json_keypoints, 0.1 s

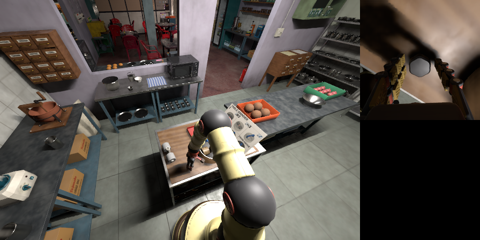R 481 83 36, -1 0 -100, 85 -52 -1, 60. Base. Camera 59 191 1026, 69 -2 -72, -3 -100 0
{"arm": {"points": [481.8, 82.5, 155.7, 446.9, 103.3, 36.0, 515.1, 61.8, 35.5]}, "base": [0.0, 0.0, 0.000]}

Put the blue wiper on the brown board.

{"arm": {"points": [482.3, 82.6, 174.9, 449.1, 102.5, 55.2, 513.5, 62.5, 54.7]}}
